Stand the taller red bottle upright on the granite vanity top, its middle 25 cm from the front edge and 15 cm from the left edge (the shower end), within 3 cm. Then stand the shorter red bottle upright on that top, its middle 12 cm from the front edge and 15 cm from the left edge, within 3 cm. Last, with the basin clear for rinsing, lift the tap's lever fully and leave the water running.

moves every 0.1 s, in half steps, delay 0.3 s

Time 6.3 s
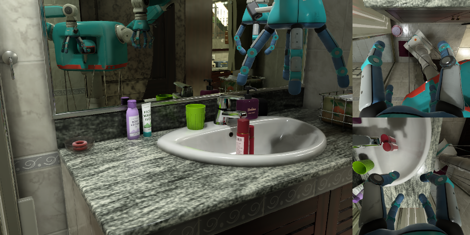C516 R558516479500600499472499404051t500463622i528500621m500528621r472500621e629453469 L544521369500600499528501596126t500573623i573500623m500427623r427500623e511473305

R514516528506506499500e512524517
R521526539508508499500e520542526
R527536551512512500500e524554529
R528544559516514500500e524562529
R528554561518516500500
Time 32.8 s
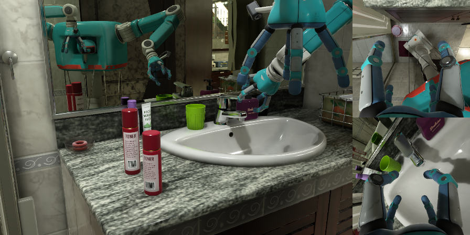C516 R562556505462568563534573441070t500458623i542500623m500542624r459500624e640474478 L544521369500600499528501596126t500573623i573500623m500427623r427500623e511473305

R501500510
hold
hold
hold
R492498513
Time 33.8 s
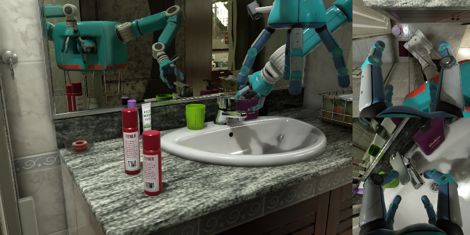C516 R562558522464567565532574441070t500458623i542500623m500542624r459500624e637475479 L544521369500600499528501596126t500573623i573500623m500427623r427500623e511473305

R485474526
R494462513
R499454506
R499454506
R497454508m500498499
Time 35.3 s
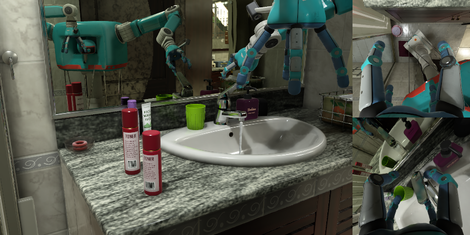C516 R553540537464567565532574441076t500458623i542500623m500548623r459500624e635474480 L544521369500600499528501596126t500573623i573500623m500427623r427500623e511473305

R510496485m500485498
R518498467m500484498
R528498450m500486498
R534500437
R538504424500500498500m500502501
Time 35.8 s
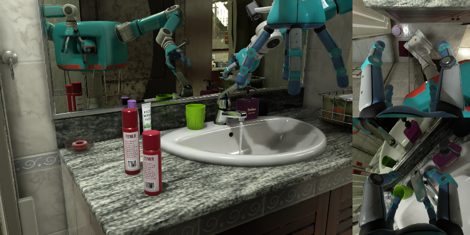C516 R554540535464566565532575442071t500458623i542500623m500543623r459500624e636474479 L544521369500600499528501596126t500573623i573500623m500427623r427500623e511473305

R541504414m500508502
R539502412m500509501
R535500419
R528500440m500503500
R519500459
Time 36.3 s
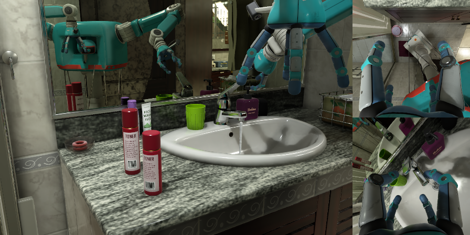C516 R564541515464566565532575442066t500458623i542500623m500537623r459500624e646470475 L544521369500600499528501596126t500573623i573500623m500427623r427500623e511473305

R509500481
hold
R502498500
hold
hold
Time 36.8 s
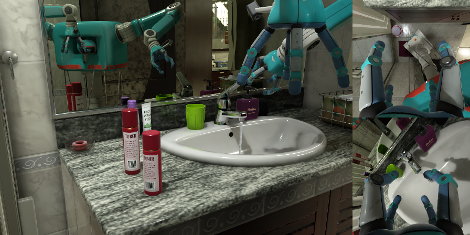C516 R569541503464567565532575442070t500458623i542500623m500541623r459500624e651469472 L544521369500600499528501596126t500573623i573500623m500427623r427500623e511473305

hold
hold
hold
hold
hold
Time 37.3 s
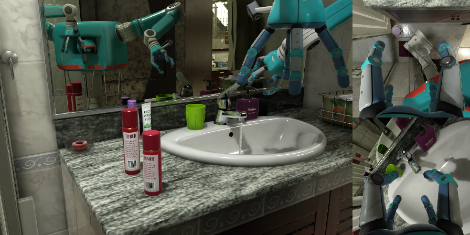C516 R569541503464567565532574442070t500458623i542500623m500541623r459500624e651469472 L544521369500600499528501596126t500573623i573500623m500427623r427500623e511473305

hold
hold
hold
hold
hold
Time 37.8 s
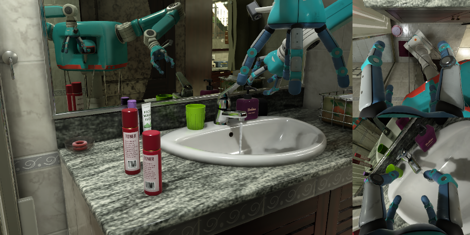C516 R569541503464567565532574442070t500458623i542500623m500541623r459500624e651469472 L544521369500600499528501596126t500573623i573500623m500427623r427500623e511473305

hold
hold
hold
hold
hold
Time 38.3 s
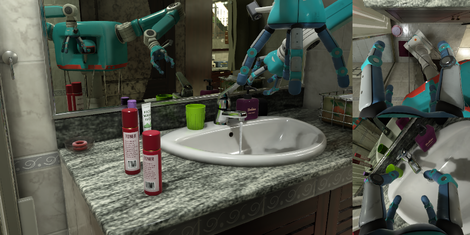C516 R569541503464567565532574442070t500458623i542500623m500541623r459500624e651469472 L544521369500600499528501596126t500573623i573500623m500427623r427500623e511473305

done
